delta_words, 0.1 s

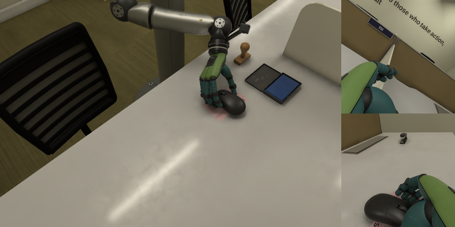R 143 622 490, 39 74 -55, -71 -14 -69, 64, tips 16 8 125, 21 86 126, 4 86 126, -13 85 122, -28 84 110. L 341 376 707, -32 25 -91, -94 5 35, 96, tips 15 12 123, 21 -106 124, 4 -106 125, -13 -107 122, -28 -104 102. Camera 646, -4 82 57, 100 5 0

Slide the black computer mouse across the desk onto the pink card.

R right 0 open 17t500492500i500509500m500509500r500510500l501508498
